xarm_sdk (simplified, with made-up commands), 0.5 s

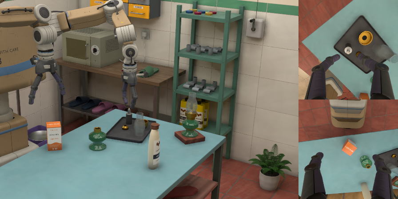R 347 16 949, 0 0 -100, 0 100 0, 126, tips 0 -74 146, 0 74 147. L 410 398 838, 0 0 -100, 94 -35 0, 46, tips 0 33 146, 0 -29 147. Base. Camera 1715 -988 1542, -61 71 -34, 75 66 3
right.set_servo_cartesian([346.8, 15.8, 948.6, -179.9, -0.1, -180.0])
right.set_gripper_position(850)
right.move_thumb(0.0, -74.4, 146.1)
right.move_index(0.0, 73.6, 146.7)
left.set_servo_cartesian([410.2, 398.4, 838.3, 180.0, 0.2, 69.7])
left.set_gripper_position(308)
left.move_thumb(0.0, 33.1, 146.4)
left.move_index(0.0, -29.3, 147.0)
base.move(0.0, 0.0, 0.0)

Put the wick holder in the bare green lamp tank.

right.set_servo_cartesian([346.7, 15.8, 948.6, -179.8, -0.1, -180.0])
left.set_servo_cartesian([410.8, 398.2, 823.4, 180.0, 0.2, 69.7])
left.set_gripper_position(115)
left.move_thumb(0.0, 19.7, 145.4)
left.move_index(0.0, -16.7, 145.5)
